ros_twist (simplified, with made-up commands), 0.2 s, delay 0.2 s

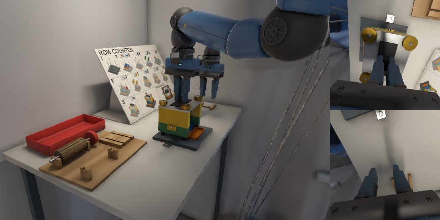R 366 -193 94, 0 0 -100, 99 -11 0, 36. L 392 17 131, 0 -1 -100, 100 -1 0, 13. Base. Camera 130 626 326, 44 -83 -34, -88 -47 2

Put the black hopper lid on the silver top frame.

right_twist: {linear: {x: 0.000, y: 0.000, z: 0.000}, angular: {x: 0.00, y: 0.00, z: 0.00}}
right_gripper: {position: 0.036}
left_twist: {linear: {x: 0.000, y: 0.000, z: 0.000}, angular: {x: 0.00, y: 0.00, z: 0.00}}
left_gripper: {position: 0.028}
cmd_vel: {linear: {x: 0.000, y: 0.000}, angular: {z: 0.00}}
